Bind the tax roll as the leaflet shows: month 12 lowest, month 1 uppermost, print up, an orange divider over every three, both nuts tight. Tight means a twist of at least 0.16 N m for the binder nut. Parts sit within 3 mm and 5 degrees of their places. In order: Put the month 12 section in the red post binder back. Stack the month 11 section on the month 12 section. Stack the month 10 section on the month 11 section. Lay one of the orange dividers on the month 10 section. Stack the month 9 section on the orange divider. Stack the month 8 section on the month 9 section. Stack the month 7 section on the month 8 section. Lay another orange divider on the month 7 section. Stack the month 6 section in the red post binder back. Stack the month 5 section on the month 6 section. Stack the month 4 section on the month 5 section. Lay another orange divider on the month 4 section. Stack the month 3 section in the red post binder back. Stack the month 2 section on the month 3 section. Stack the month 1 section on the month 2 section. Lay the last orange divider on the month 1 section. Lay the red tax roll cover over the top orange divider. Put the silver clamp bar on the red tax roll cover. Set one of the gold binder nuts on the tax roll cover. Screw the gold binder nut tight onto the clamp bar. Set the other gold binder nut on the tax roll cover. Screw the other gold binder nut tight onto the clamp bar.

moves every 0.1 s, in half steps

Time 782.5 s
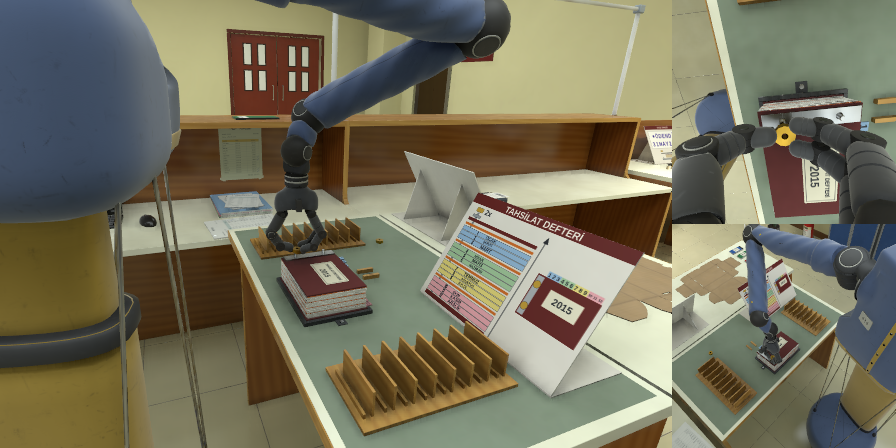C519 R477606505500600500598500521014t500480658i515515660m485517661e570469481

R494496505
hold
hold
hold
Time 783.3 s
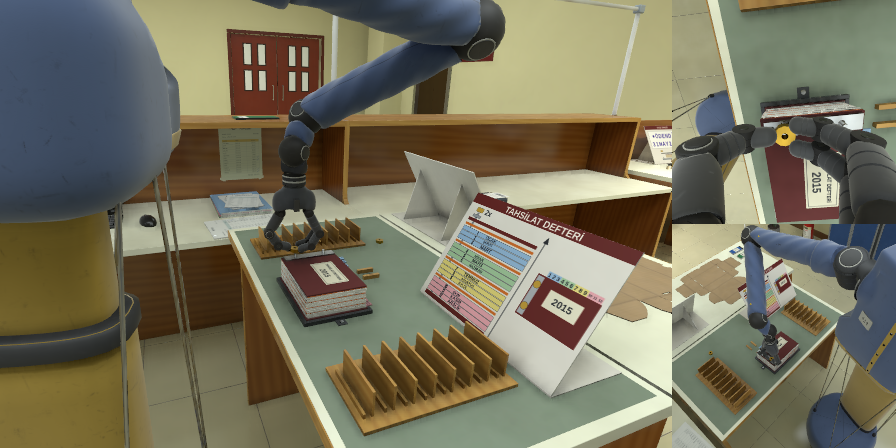C519 R476606507500600500598500521014t500480658i515515660m485517661e569470483

hold
hold
R498502496
R498508496
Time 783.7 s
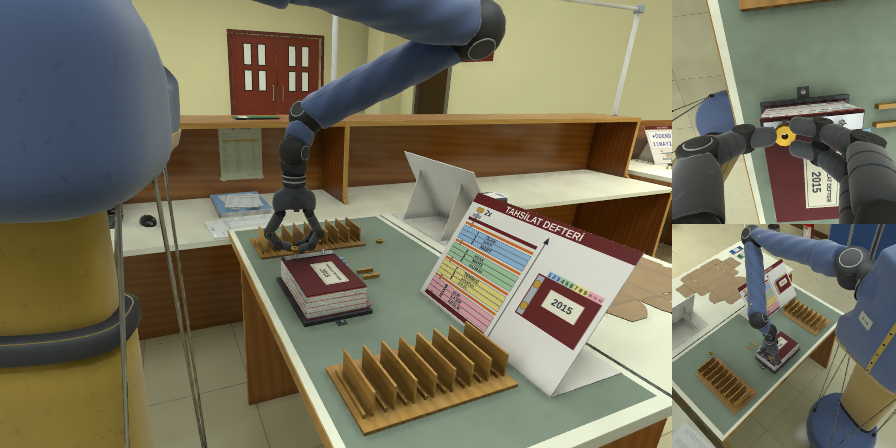C519 R476607507500600500598500521014t500480658i515515660m485517661e569470483

R498506496
hold
hold
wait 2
R498498496500522500500
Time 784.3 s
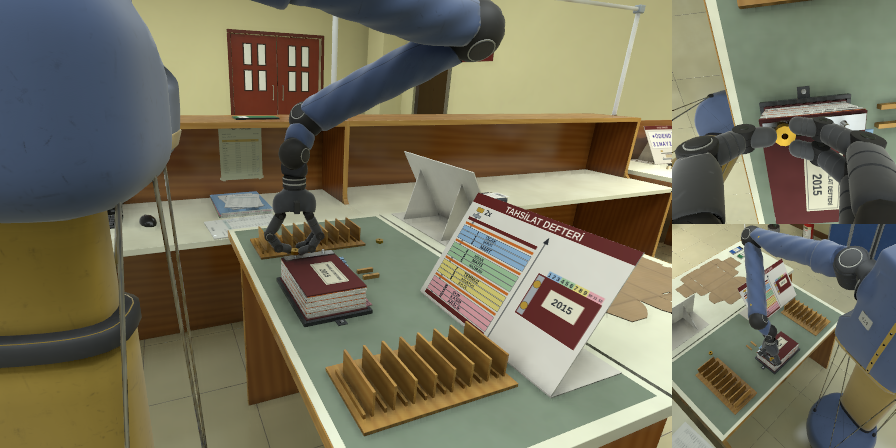C519 R476608506500600500598500521014t500480658i515515660m485517661e569470483

R497500499500548500500
R497500499500574500500
R497500499500590500500
R497500499500598500500e505496496
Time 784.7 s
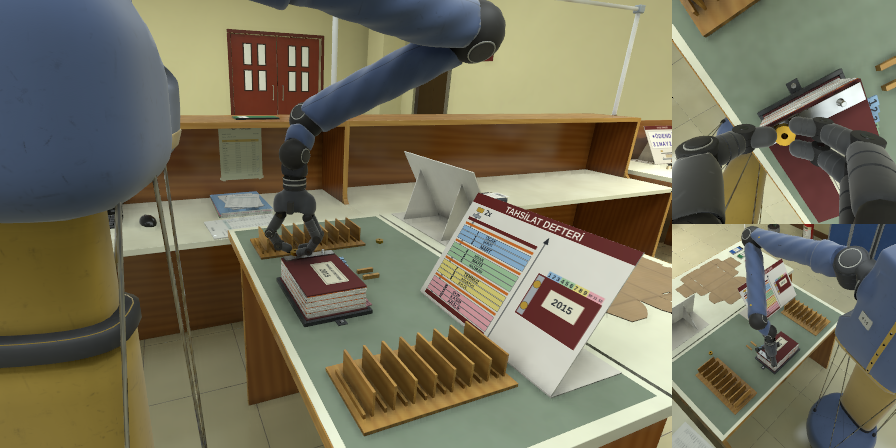C519 R476608506500600500596500474014t500480658i515515660m485518661e569471483

R497498499500600500500
R497498499500600500500
R497500499500600500500
R497500499500602500500
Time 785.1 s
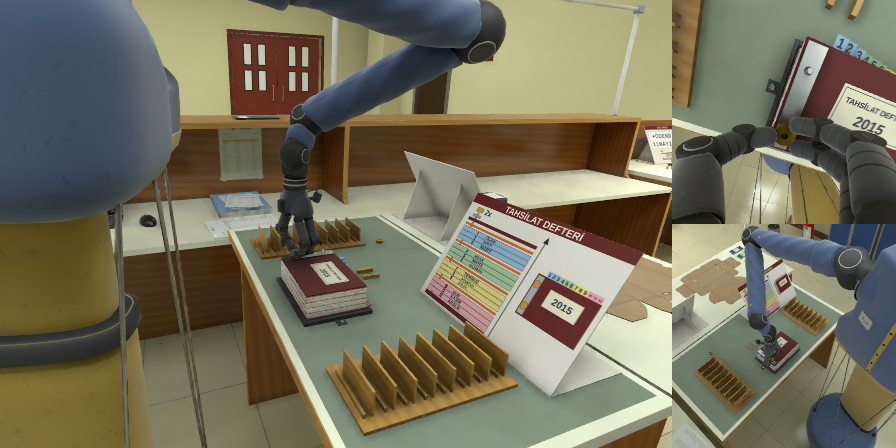C519 R476608507500600499555499416014t500480658i515515660m485518661e569471482

R496498500500602500500t500508497i500490494m500489494e503496496
R496498500500600500500
R496500500500600500500
R496500500502600499500
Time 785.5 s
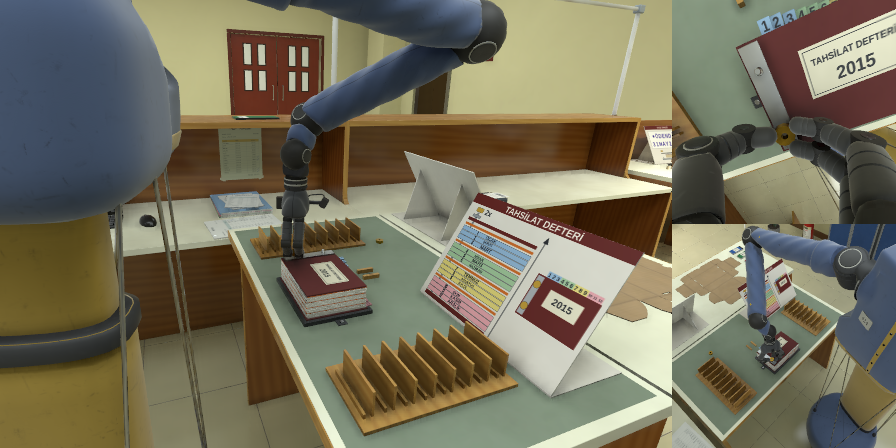C519 R476608506500600499494499400014t500480658i515515660m485518661e569472482

R496498500502602499500
R496498500500602500500e503494496
R496500502500600500500
R496500502500602500500
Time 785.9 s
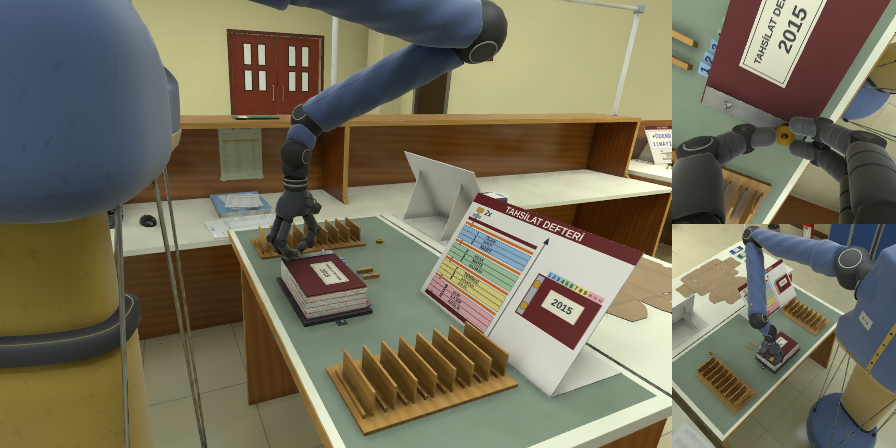C519 R476608506500600499422500437014t500480658i515515660m485517661e569472482

R496498502500600500500
R496498502500600500500
R498500501500600500500
R498500501500600500500e504496494
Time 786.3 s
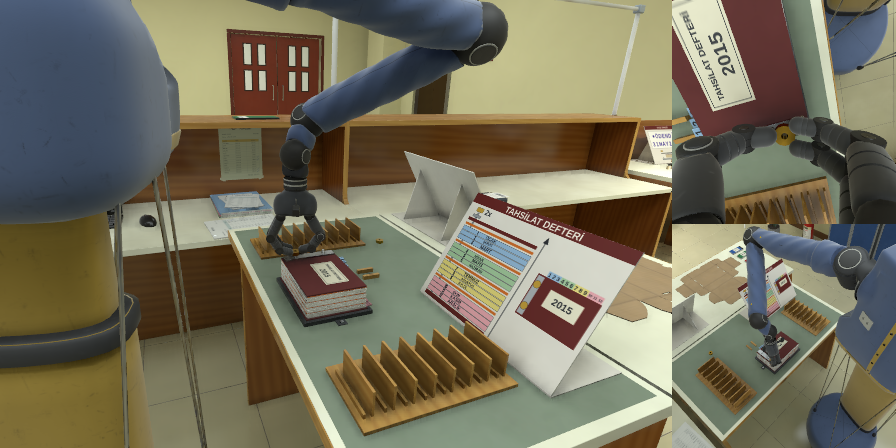C519 R476608506500600499400500505014t500480658i515515660m485517661e569473481

R498500501500602500500
R498500501500600500500
R498500501500600500500
R498500501500598500500e503496496
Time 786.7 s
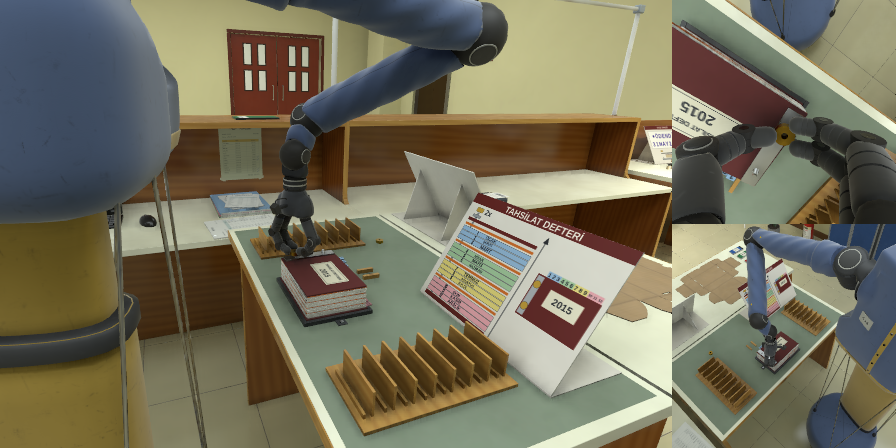C519 R476608506500600500429500570014t500480658i515515660m485517660e569473480

R498500501500596500500
R498500501500596500500
R500500500500598500500
R499500498500596500500
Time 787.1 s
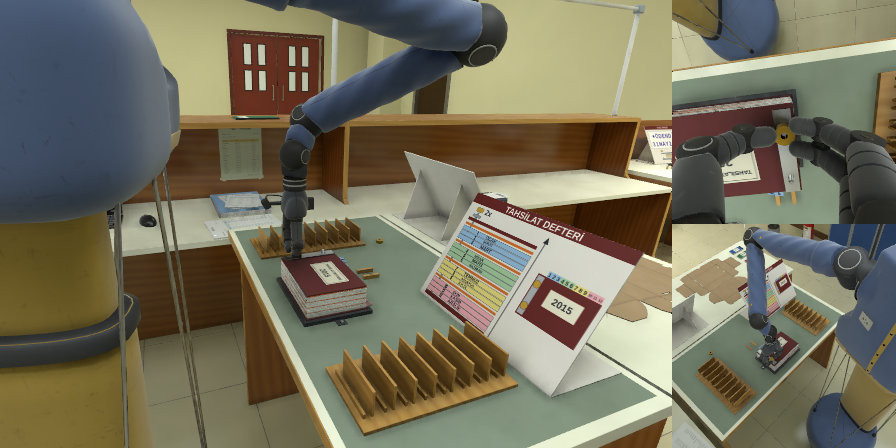C519 R476608506500600500491500600014t500480658i515515660m485517660e569473480

R499500498500578500500
R499500498500542500500
hold
hold
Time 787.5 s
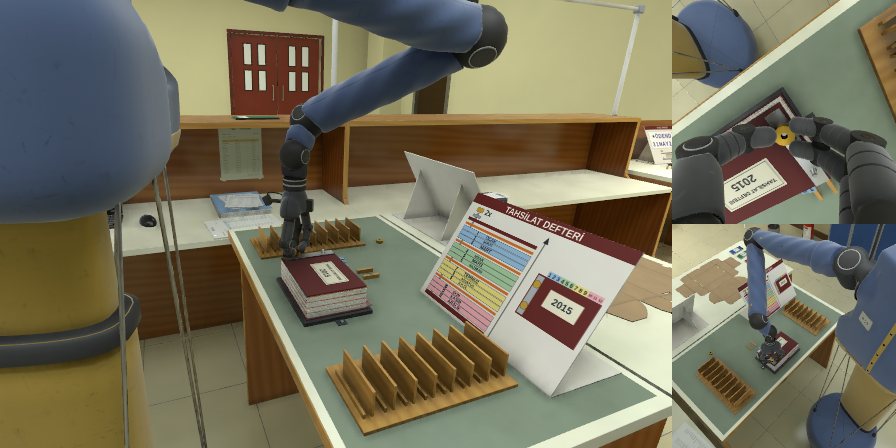C519 R476608506500600500527501596014t500480658i515515660m485517660e569474480

R499496498500500500500
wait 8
R499498498t500504498i500495496m500495497
R499500498502496499500t500499500i500499500m500499500
R499498498502492499500t500498500i500502500m500502500
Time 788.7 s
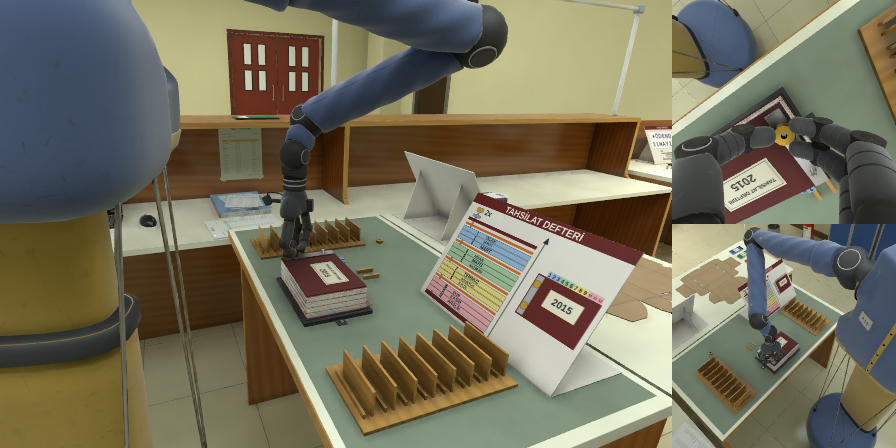C519 R476608506500600500526500597015t500479658i515515660m485517660e569474480

R498498496500488500500t500497500i500503500m500503500
R499496498500476500500t500496500i500505500m500505500
R499494498500462500500t500495500i500508500m500506500
R499492498502438499500t500498500
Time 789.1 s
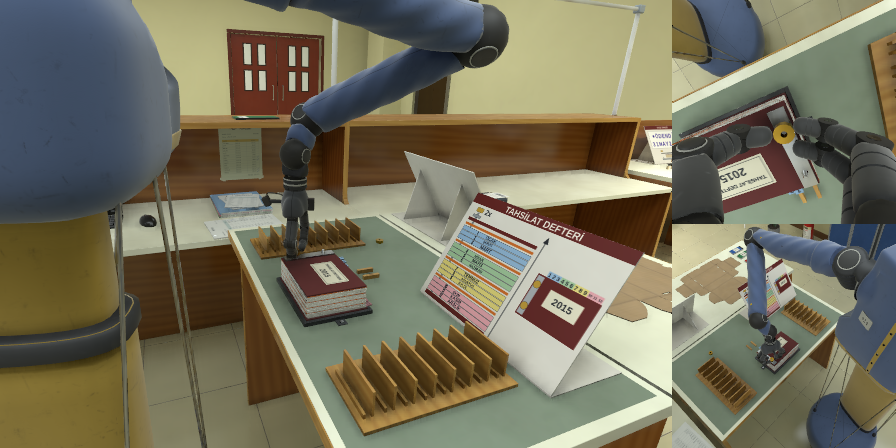C519 R476608506500600500505500600026t500474658i515521660m485523660e570474480

R496494497502416499500
R496494497500404500500
R499494498500402500500e503488496
R500496500500402500500
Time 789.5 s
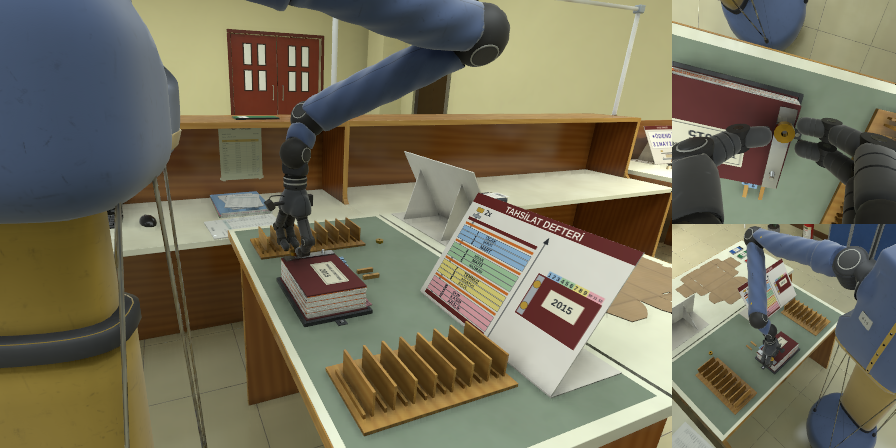C519 R476607506499600500440500580028t500474658i515524660m485524661e570473479

R498496501500404500500
R499496498500404500500
R499496498502404499500
R499498498502404499500
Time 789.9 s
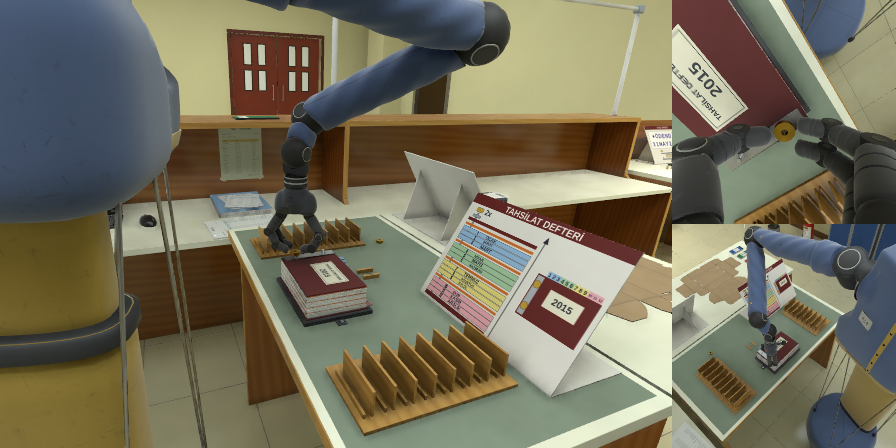C519 R476607506499600500402499522028t500474658i515524660m485524661e570473479

R497498499500404500500e505492497
R497496499500404500500
R497496499500402500500
R497498499500404500500
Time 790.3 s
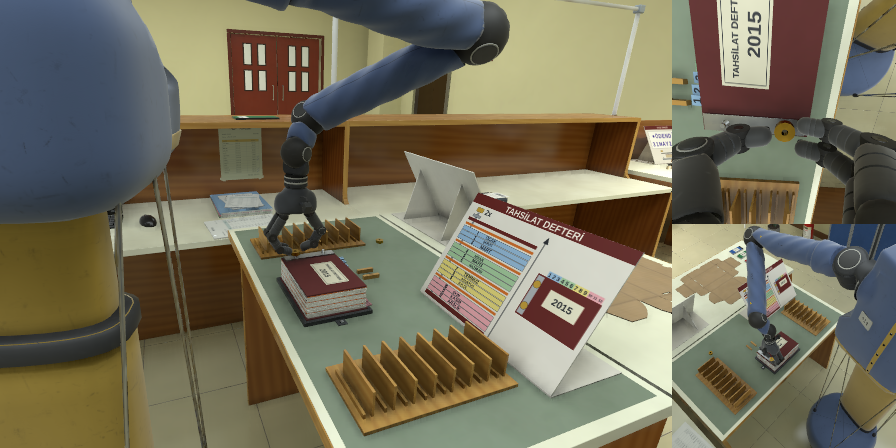C519 R476607506499600499412499453028t500474658i515524660m485524661e570472480

R497498499502402499500
R496496497503400501500e499492498
R496496497500400500500
R497496499500398500500
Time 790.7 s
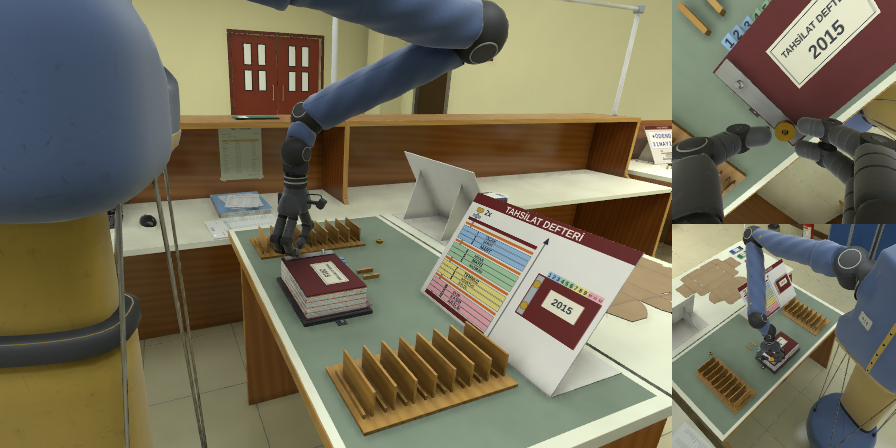C519 R476607507499600499465499406028t500474658i515524660m485524661e569472481

R497498499500398500500
R496498497500400500500
R496498497502400499500e502496499
R496498497502400499500
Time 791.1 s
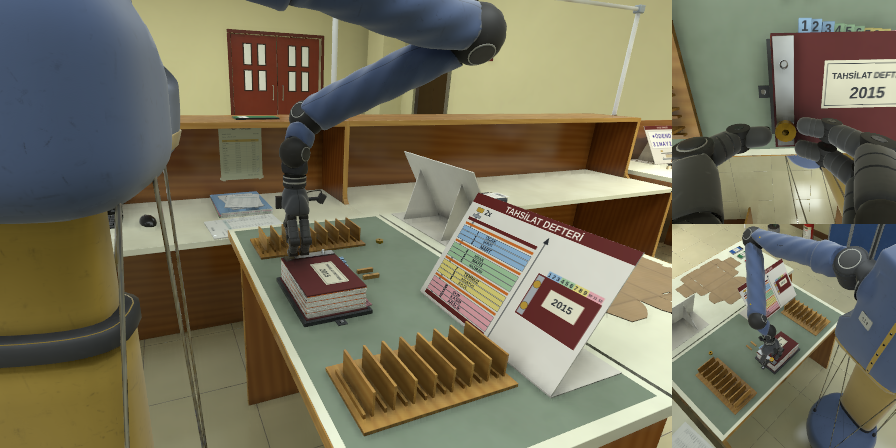C519 R476607507500600499537499407028t500474658i515524660m485524661e569472482

R496496497500400500500
R498498496500398500500
R499498498501400502500e504490494
R499498498501400502500
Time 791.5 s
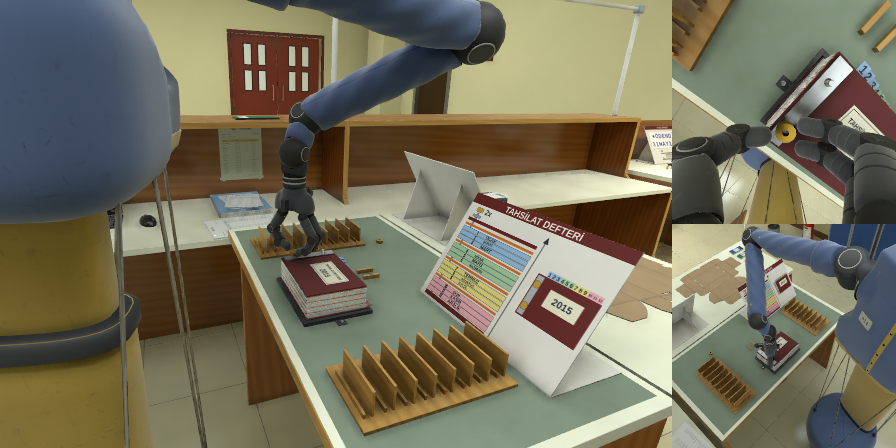C519 R476607507500600499590500456028t500474658i515524660m485524661e569472482

R497496499502404499500
R497496495502404499500
R498496496500404500500
R498498496500402500500e503492496
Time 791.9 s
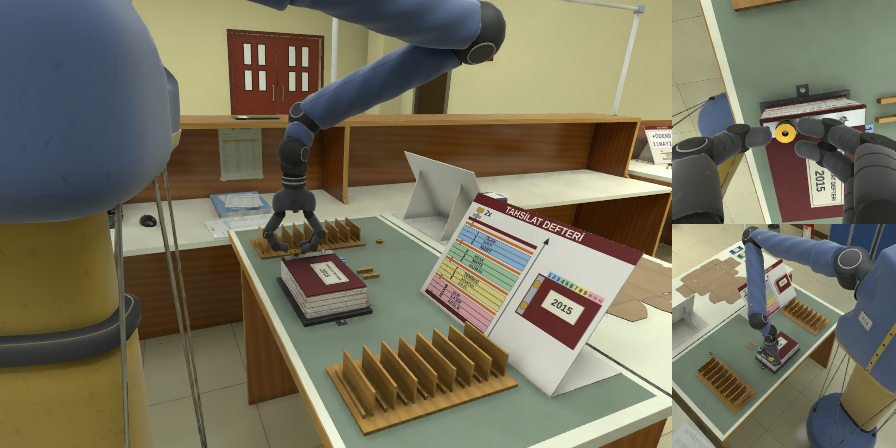C519 R476607506500600499597500525028t500474658i515524660m485524661e569472482

R498498496500406500500
R496498497500432500500
R499498498500470500500
hold
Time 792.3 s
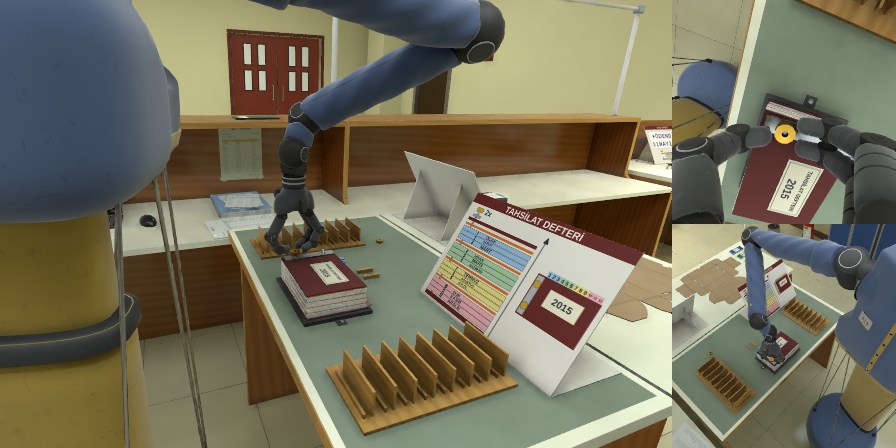C519 R476607506500600499580500561028t500474658i515524660m485524661e569471483

hold
R496498497t500503500i500498500m500498500
R496500497500502500500t500506500i500495500m500494499
R496502497500504500500
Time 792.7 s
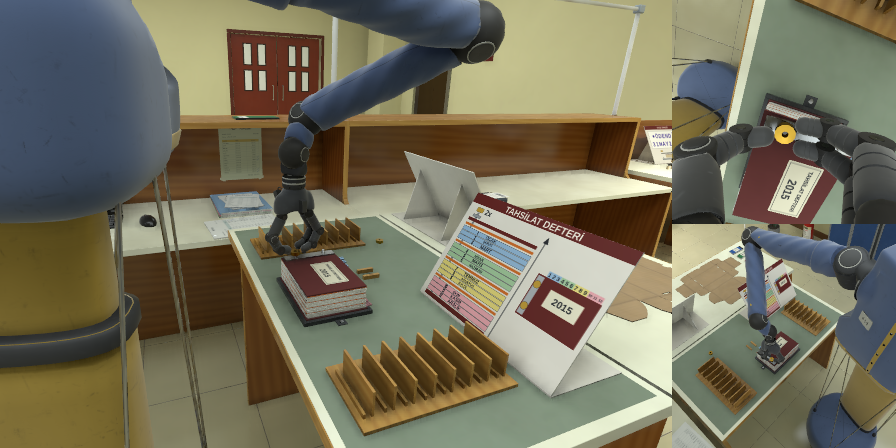C519 R476608506500600499580500560020t500478659i515521660m485521660e569471483

R499502498500506500500t500504500i500495500m500495500
R499500498500510500500i500495500m500495500
R498498496502514499500t500498500i500495500m500501500
R496498497502524499500i500495500
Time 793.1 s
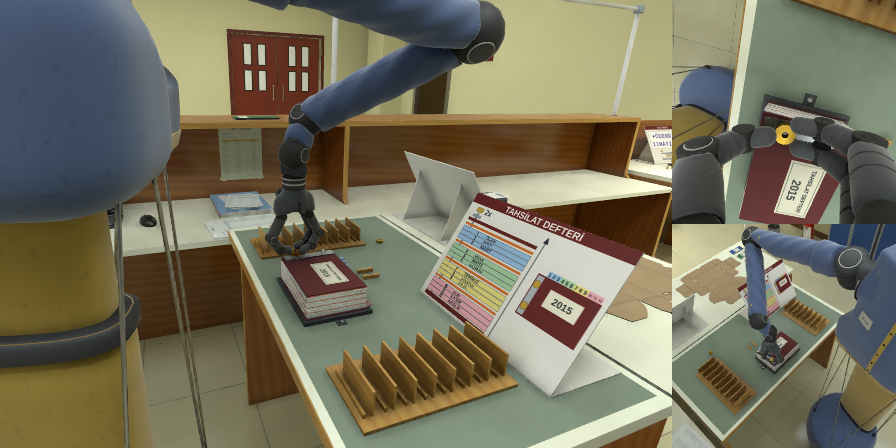C519 R476608506500600500585500553016t500479659i515516660m485519660e569472483

R497500499500538500500t500499500i500499500m500499500
R497498499500564500500t500503499i500498499m500496499
R498498496500586500500t500507497i500496497m500493498e501494497
R496496497500598500500t500509496i500494496m500492496
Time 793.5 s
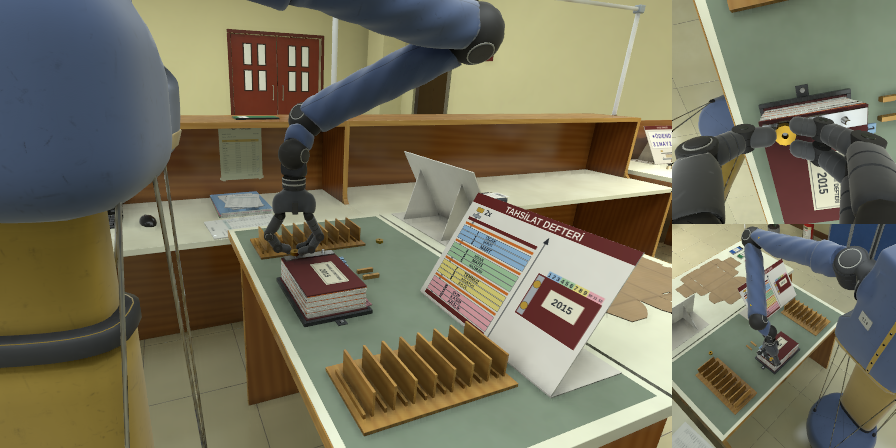C519 R476608506500600499600500505014t500480658i515515660m485518661e569472483

R496498497500598500500
R496498497499598498500i500492496m500491496
R498498496501598497500
R496498497502598499500
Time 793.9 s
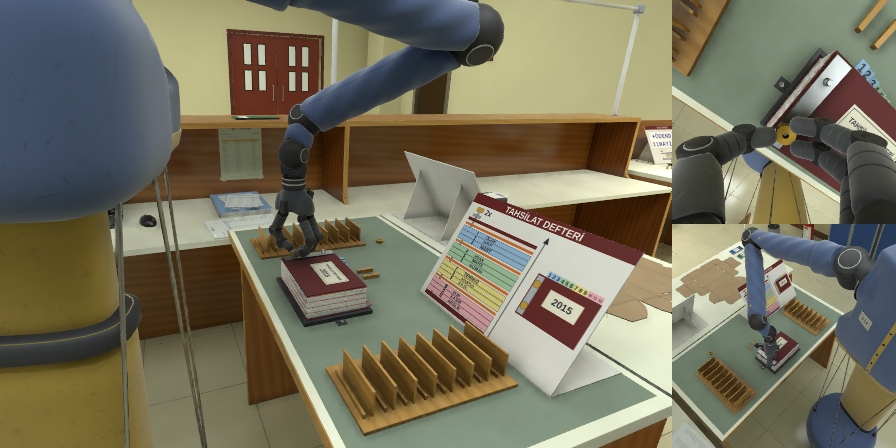C519 R476608507501600499584499445014t500480658i515516660m485519661e568473483

R496498497500598500500
R496498497500598500500e503496496
R496498497500600500500
R495498498502600499500
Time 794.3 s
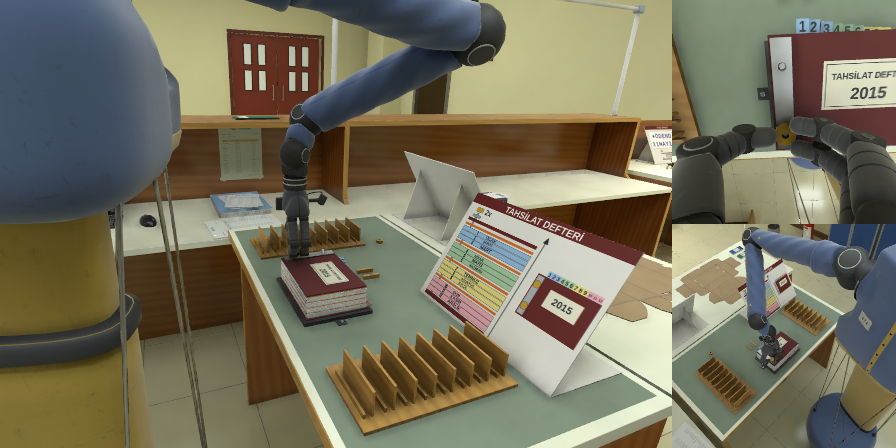C519 R476608507500600499517499402014t500480658i515516661m485519661e569473482

R495498498499598498500
R495498498499598498500
R495498498500600500500e502496495
R495498498502598499500
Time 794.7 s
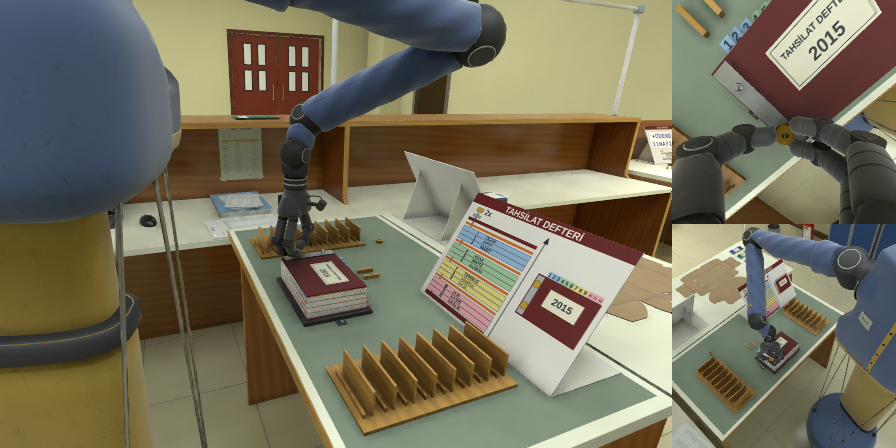C519 R477608506500600498448499415014t500480658i515515661m485518661e569473482

R495498498502598499500
R495498498500600500500
R494498501500600500500e503496496
R494498501500598500500
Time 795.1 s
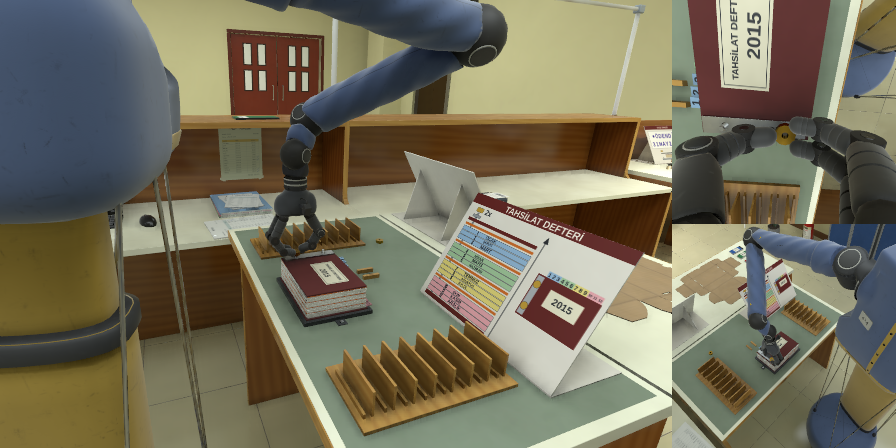C519 R477608506500600499408500461014t500480658i515515661m485518661e569473481

R494498501500600500500
R496498500500600500500
R496498500500600500500
R496498502500600500500e500496496
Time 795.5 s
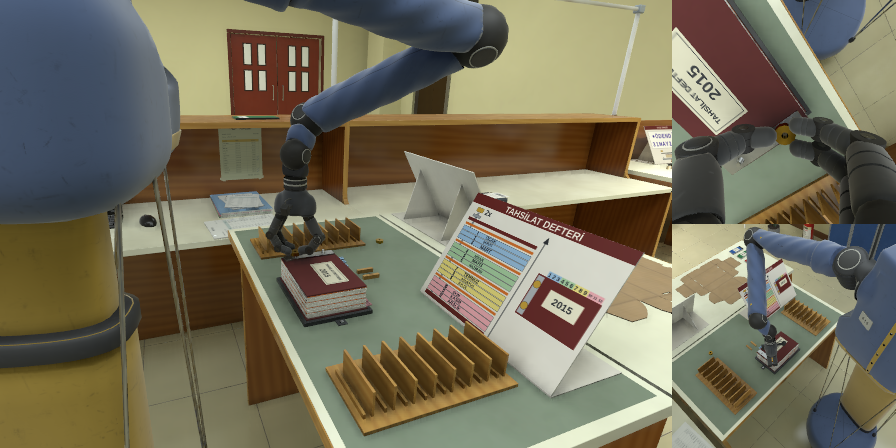C519 R476608506500600499409500541014t500480658i515515661m485518661e569474480

R496498502500600500500
R496498502502598499500
R496498502502598499500t500508497m500491495
R496498502500598500500
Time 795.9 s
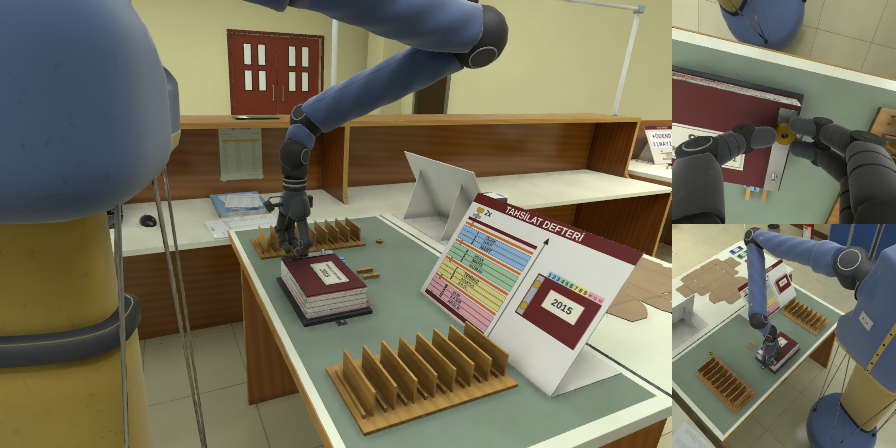C519 R476608506500600499458501591014t500480658i515515661m485518661e569474480

R498498501500600500500e502496495
R497498499500598500500
R497498499502590499500
R497498499502556499500
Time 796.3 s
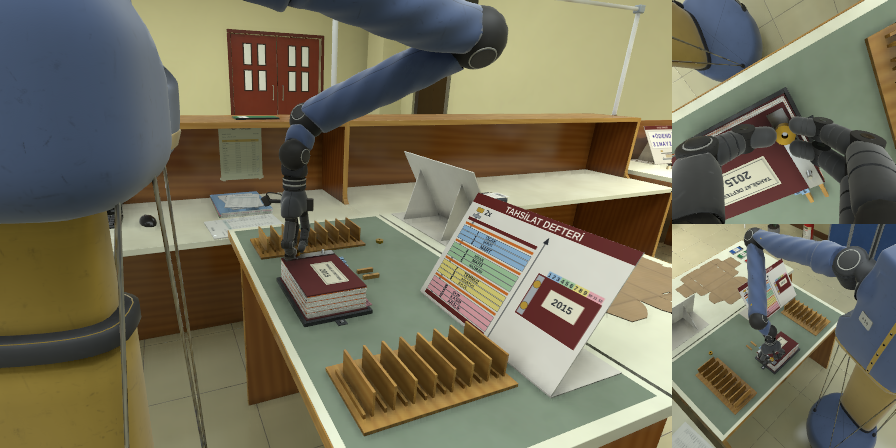C519 R476608506500600500522500597014t500480658i515515661m485518661e569474480

hold
R499498498500502500500t500506498i500494496m500492495
Rt500505499i500495497m500493496
Rm500492496
Rt500504499i500496498m500494497
Rt500501499i500499499m500498499
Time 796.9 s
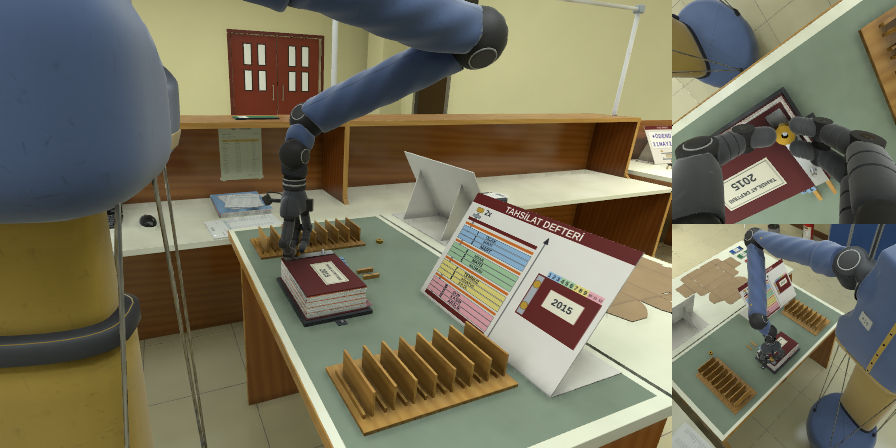C519 R476608506500600499526501597014t500480658i515515661m485518661e569474480

R499498498500496500500t500499500i500501500m500501500
R499498498500492500500t500498500i500503500m500503500
R499496498500488500500t500496500i500504500m500504500
R497494499500476500500t500495500i500506500m500505500
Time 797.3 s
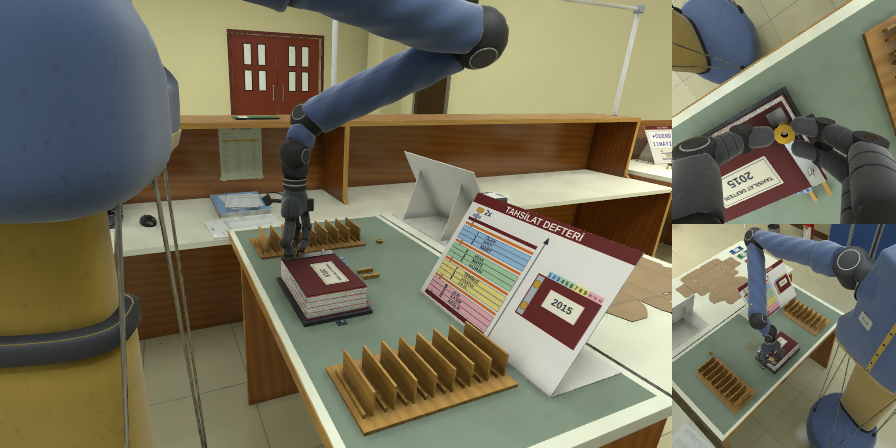C519 R476608506500600499519501598020t500477658i515518661m485521661e570474480

R496494497502460499500i500507500m500504500
R496494497502436499500t500499500
R499496498500414500500m500501499e504488498
R499496498500406500500
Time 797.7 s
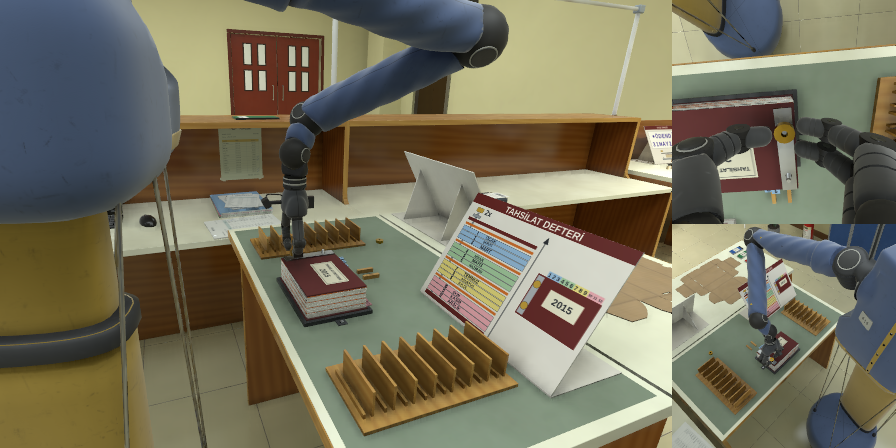C519 R476608506500600499469500595027t500474658i515524661m485524660e570474480

R497498499500404500500
R499498498500404500500
R499498498500404500500
R499498498500402500500
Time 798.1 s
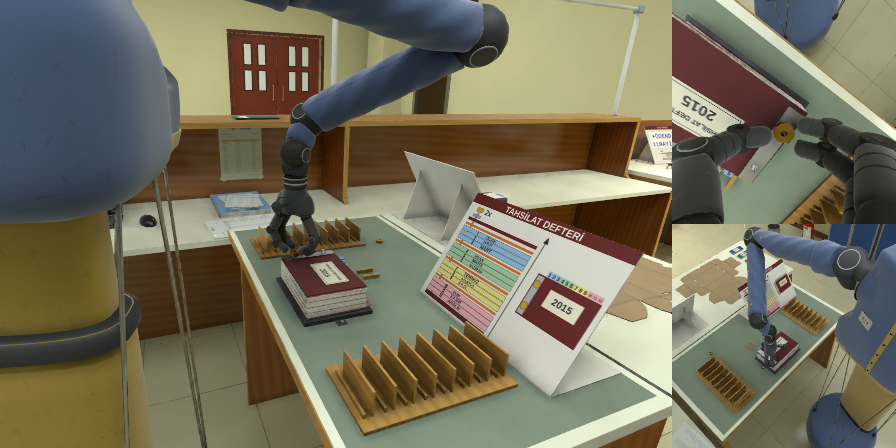C519 R476608506500600499415500553027t500474658i515524661m485524660e570473480

R497498499500402500500e505492497
R497496499500402500500
R497496499502406499500
R497498499501404502500
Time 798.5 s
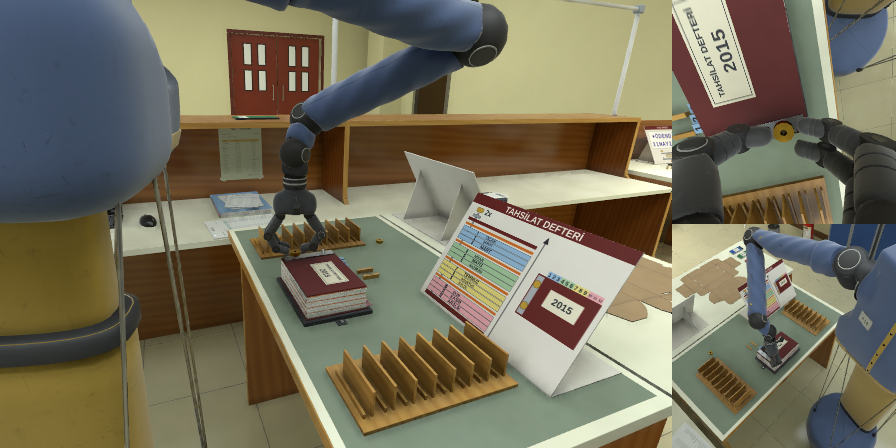C519 R476608506500600499401500485027t500475658i515524661m485524660e569473480

R499498498501404502500
R497498499500404500500e504492500
R497496499502402499500
R496496500502400499500
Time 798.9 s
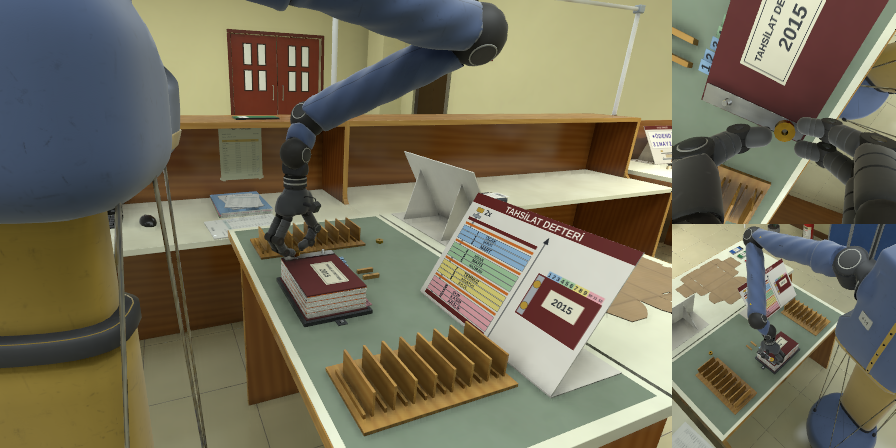C519 R476608507499600499435499424027t500475658i515524661m485524660e569473481

R496498497500398500500
R496498497500398500500e503492501
R497498499500400500500
R497496499502398499500
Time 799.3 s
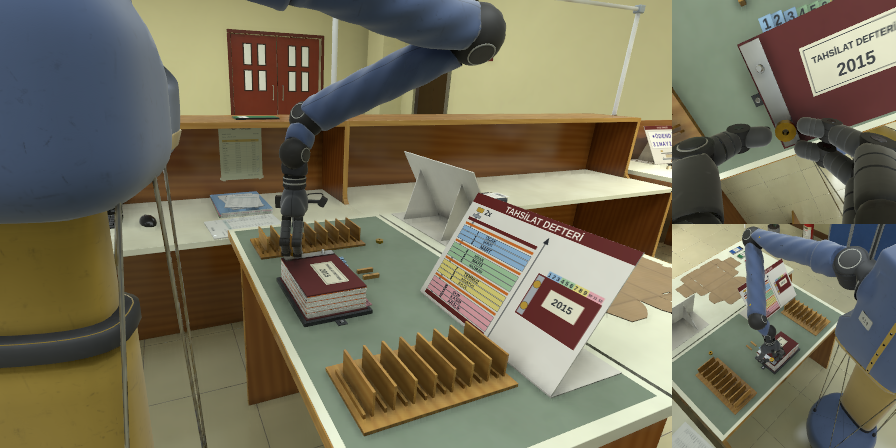C519 R476608507500600499503499400027t500475658i515524661m485524660e569472482

R496498497500398500500
R498496496500398500500
R498498496501400502500
R498498496501398502500e502492495
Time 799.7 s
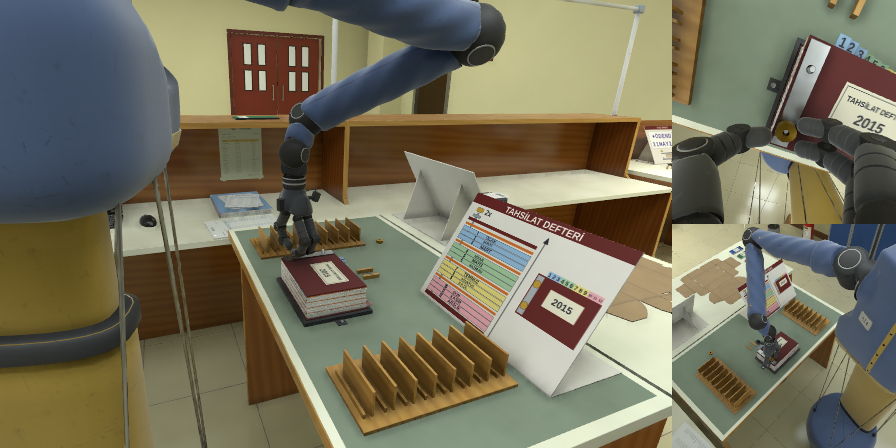C519 R476608506500600499570499428027t500475658i515524661m485524660e569473482

R496498497500400500500
R496496500502402499500
R496496497500404500500
R498496496500404500500
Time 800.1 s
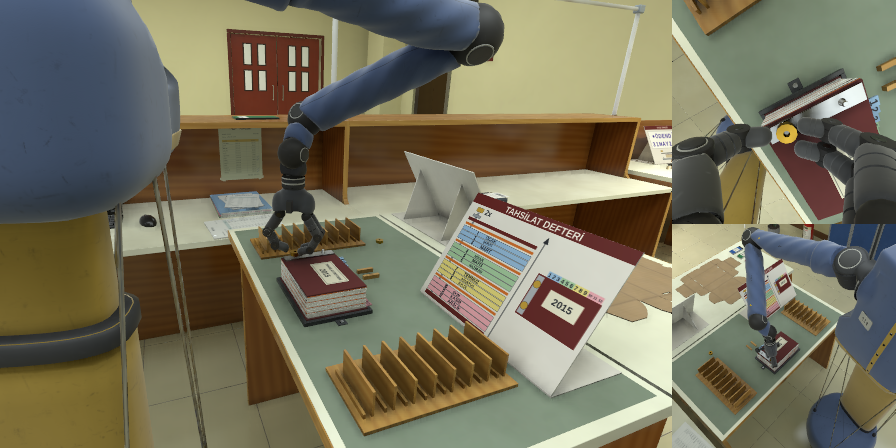C519 R475608506500600499600500492027t500475658i515524661m485524660e568473483

R498498496501404502500e504490494
R500498496501404502500
R499496498500406500500
R498498496500436500500
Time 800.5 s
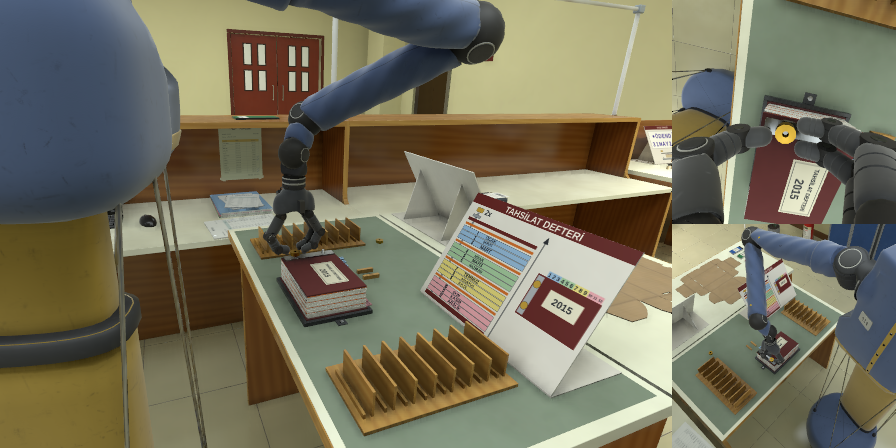C519 R475608506500600499583500556027t500475658i515524661m485524660e569472483

R497498499500472500500
hold
hold
R498500496500502500500t500503500i500497499m500498500
R498502496500504500500t500506500i500494499m500495500
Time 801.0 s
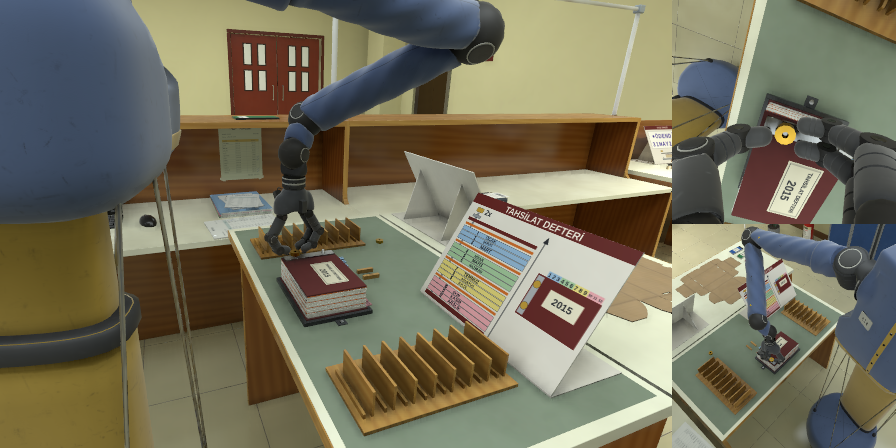C519 R475608506500600499579501561026t500475658i515524660m485523660e569472483

R498502496502504499500
R497500499502506499500i500495500m500495500
R496500497500510500500t500498500i500495500m500495500
R499498498500514500500i500495500m500500501
